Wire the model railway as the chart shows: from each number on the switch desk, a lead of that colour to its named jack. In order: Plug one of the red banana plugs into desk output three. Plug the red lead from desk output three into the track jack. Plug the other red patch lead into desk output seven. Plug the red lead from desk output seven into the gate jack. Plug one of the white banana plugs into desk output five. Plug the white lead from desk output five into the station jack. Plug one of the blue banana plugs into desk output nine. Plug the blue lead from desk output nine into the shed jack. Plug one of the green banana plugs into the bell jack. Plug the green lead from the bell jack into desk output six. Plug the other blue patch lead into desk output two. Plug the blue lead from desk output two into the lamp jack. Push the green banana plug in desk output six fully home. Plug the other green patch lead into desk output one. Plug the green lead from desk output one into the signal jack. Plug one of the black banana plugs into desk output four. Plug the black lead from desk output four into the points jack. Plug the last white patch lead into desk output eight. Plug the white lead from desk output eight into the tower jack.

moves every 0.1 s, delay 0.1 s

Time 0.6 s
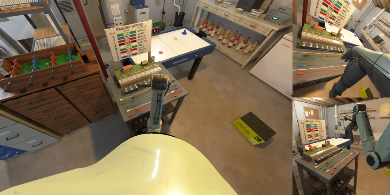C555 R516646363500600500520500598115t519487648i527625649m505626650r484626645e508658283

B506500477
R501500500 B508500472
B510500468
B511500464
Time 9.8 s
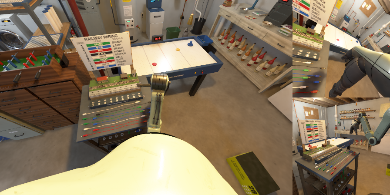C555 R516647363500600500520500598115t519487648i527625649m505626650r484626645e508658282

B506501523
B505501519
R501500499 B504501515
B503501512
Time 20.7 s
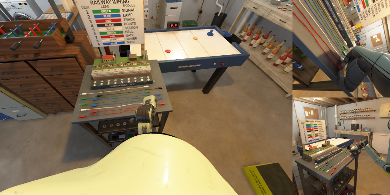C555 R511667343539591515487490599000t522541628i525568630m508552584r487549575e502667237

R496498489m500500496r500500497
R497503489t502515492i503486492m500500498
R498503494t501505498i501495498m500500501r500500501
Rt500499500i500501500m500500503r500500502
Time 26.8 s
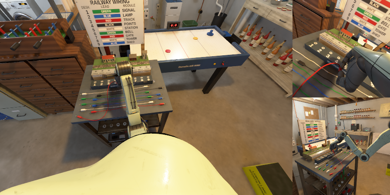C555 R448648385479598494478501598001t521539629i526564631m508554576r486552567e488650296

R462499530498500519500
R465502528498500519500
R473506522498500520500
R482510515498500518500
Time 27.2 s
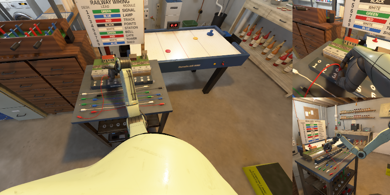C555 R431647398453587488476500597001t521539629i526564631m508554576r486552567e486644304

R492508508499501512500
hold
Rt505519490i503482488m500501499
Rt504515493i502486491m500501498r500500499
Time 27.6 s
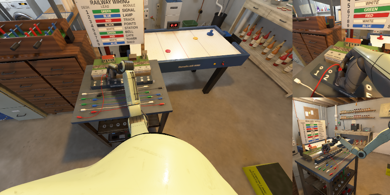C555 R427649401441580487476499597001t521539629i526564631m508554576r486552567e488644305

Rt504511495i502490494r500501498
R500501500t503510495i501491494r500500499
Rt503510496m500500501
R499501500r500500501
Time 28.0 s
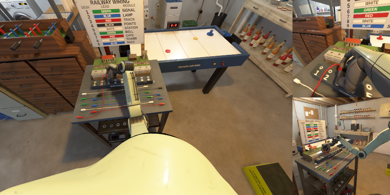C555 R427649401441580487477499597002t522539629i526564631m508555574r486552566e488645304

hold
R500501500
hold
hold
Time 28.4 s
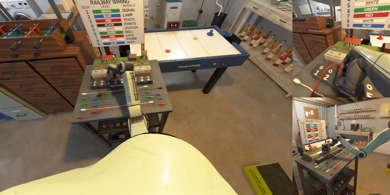C555 R427650401441580487477499597002t523539629i525565631m508555575r486552567e488645304

R501501500500500501500
R501503501
R501505501500500501500
R500505500
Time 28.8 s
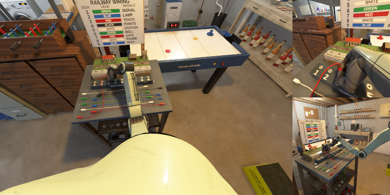C555 R427651401440579487477498597002t523539629i525565631m508555575r486552567e488645304

R500507500t501511495i502490494r500499500
R500509500t501513494i502488493
R499509499t501515493i503486492
R499506499t502517492i501484490
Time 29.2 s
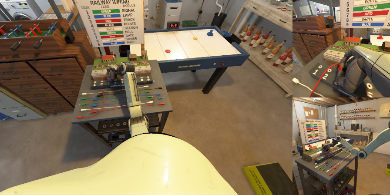C555 R427652401440579487477498597001t523539628i530564631m508555575r486552567e489645304

Rt503519491i499483488
Rt504521490i503481487
Rt504521489
hold
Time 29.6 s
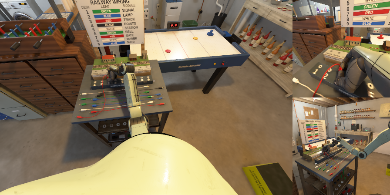C555 R427653401440579487477498597002t522539629i525565631m508555575r486551567e489646303

R500504499
R499506499
R499509499
R499511499
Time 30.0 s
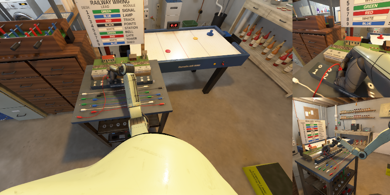C555 R426653402440579488477497597002t522539628i525565631m508555575r486551567e489646303

R499514499
R499516498
R498515499
R497515499
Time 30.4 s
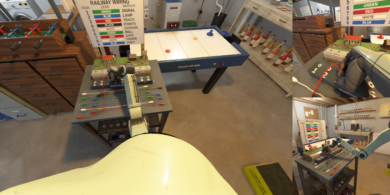C555 R426655402439579488477497597002t523539628i525565631m508555575r486551567e489646303

R497515499
hold
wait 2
R499507499
R500501499
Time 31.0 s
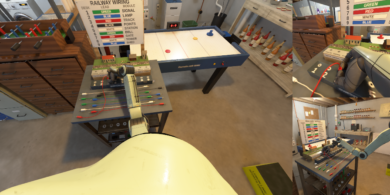C555 R426655402439579488477497597002t524539628i525565631m508555575r486551567e488646303

R500498499
R500496499
Rt501519490i504482487
R500497500t501519490i504480486
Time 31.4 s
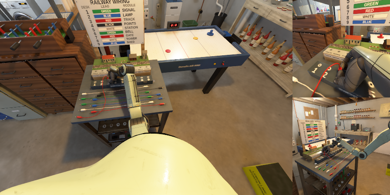C555 R427655401440579487477498597001t523540628i525565632m508555575r486551567e489646302

Rt502520489
Ri504480485
hold
R501499500
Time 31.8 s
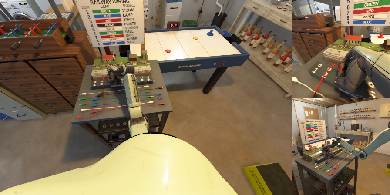C555 R427655401440579487477498597001t522540628i525565632m508555575r486551567e489646302

R501505500
R501510500
R501509500t503518491i504481487
R500506500t502515493i503485490
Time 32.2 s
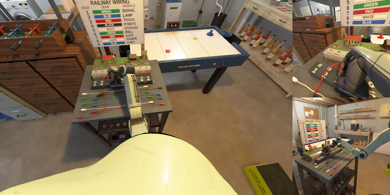C555 R426655402439579488477497597001t523540628i525565631m508555575r486551567e489646303

Rt501505498i501494497
Rt500500501i501500500
Rt500499500i501501500
Ri500501500
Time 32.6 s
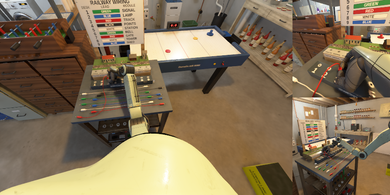C555 R427655402440579488477498597003t523539628i525566632m508555575r486551567e489646303

Rt500499500i500501500
Rt500497500i500503500
Rt500493501i499509500m500499504r500499504
Ri498511499m500499507r500499506
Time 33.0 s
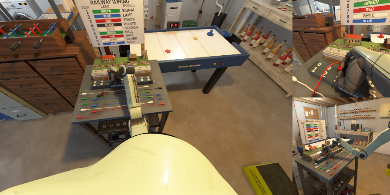C555 R427656401440579487477498597007t523536628i525569632m508555576r486551567e489646302

Rt499498500i498507499m500500507r500499507
R501498500t499501500m500500507r500499507
R506490500500501498500t500503500m500499506r500499506
R511480500501503497500t500503500m500499505r500499504
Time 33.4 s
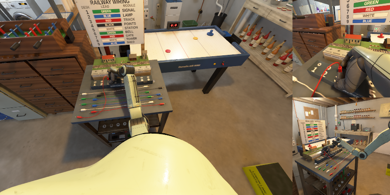C555 R427656401440579487477498597014t522532629i523577631m508554585r486549576e489646302

R509468493502503496500t500503500
R503461482502503495500m500500502r500499501
R494463471501503495500
R487472462501503495500
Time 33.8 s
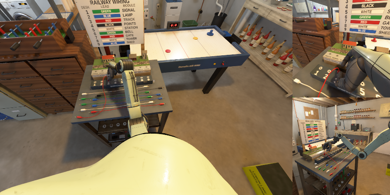C555 R430641396445583493482496598011t522535629i523577631m508553589r486548579e488646303

R483481457501503495500
R480488455501502496500
R478495453501502496500
R478501453500503495500
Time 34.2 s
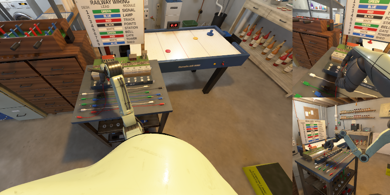C555 R423633378450587498487495599010t522536629i523577631m508553589r486548579e482649296

R478505453500502495500
R478508453501502495500
R478512454501503495500
R478515454501503496500
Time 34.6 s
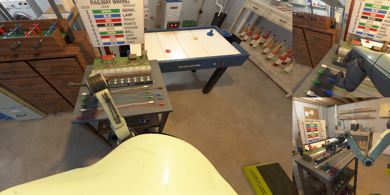C555 R414636357456590503492493599010t522536629i523577631m508553589r486548579e476654283

R479518456501502496500
R480521458501502495500
R481525460501503495500
R482530464501503496500
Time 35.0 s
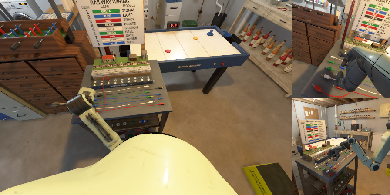C555 R405645338463593507496491600010t522536629i523577631m508553589r486548579e474659268

R486533473501503496500
R492531482501502496500
R496519491500501497500
hold
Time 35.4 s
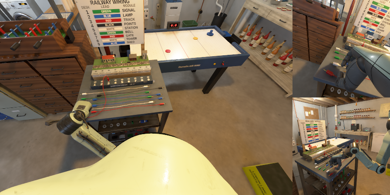C555 R400658327469595510500489599010t522536629i523577631m508553589r486548580e478663257

R500500500
hold
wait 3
R500499500
hold
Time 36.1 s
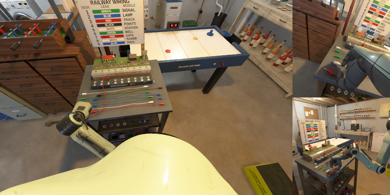C555 R400658327469595510500490599010t522536629i523577631m508553589r486548580e478663257

hold
hold
R490506500500502500500t500499500i500499500
R481513499500504500500t500502499i500497499m500500499r500500499
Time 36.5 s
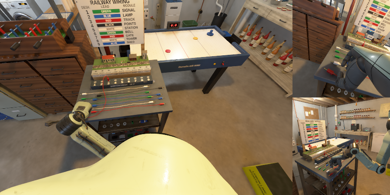C555 R399659327469595510501490599010t522536629i523577631m508553589r486548579e478663257

R482518499501504500500t500501500i500499500m499500500r501500500
R488519500501503500500t500501499i500498499
R495515500500503501500t500500501i500501500m500500501r500500501
R498510499500503501500t500500501
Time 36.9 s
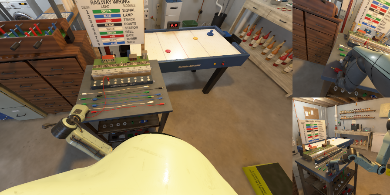C555 R392666327470595512506490599008t522537628i524575630m508553589r487548579e476662256

R499505494t500500501
R499502490
R499501492t500499500
R500501495499500501500t500497500
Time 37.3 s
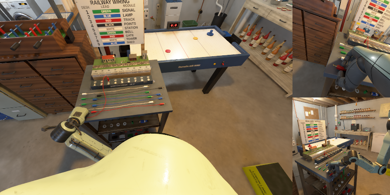C555 R392668325470594513509489599008t522538629i524577630m508553590r487548580e477663255

R501502499498503506500
R501502502496505511500
R501503503495506514500
R501504503495506513500
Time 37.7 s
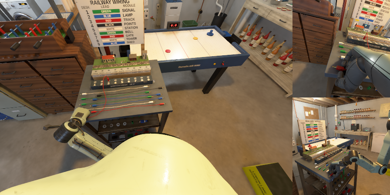C555 R391668324462592511513494599010t522536628i524577630m508553590r487548580e479663254

R500503502497504508500
R499502502t499499501
Rt499499502
Rt499501501i500499501
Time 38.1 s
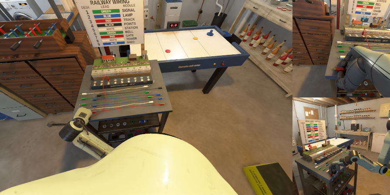C555 R391669325451587509520501598010t523535628i524576630m508553590r487548580e482664253

Rt499504501i500496501
Rt500505500
Ri501495500
Ri501495500
Ri500495500
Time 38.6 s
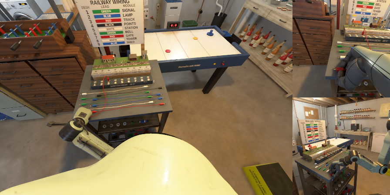C555 R391668325451587509520500598004t523539628i524572631m508553590r487548580e482664253

Rt499501500i500495500
Rt500502499i501496498m500500499r500500499
Rt500511495i502489494m500500496r500500497
Rt502519491i504482489r500500496
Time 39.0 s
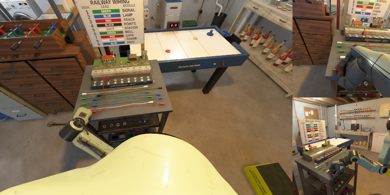C555 R391669325451587510520500598001t523540628i525568631m508553590r487548580e482664253

R500501500501499499500t502520490i504481488m500500496r500500496
R500497503502497493500t502520489m500500496r500500496
R500493507503496486500m500500496r500500497
R499488515504495484500t502519490i504482489m500500496r500501497
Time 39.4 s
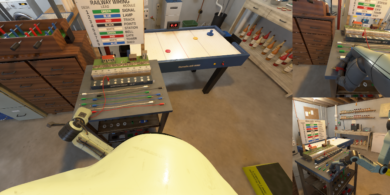C555 R391668326455589510518498598000t523541628i525567631m508553584r487548575e481664254

R500486523504495483500t501515493i503486492m500500496r500501497
R501484532504495483500t500510495i502490494m500500496r500501497
R501483538505495483500t500511495i502489494m500500497r500501497
R501483541505495484500t500510495m500501497r500501497
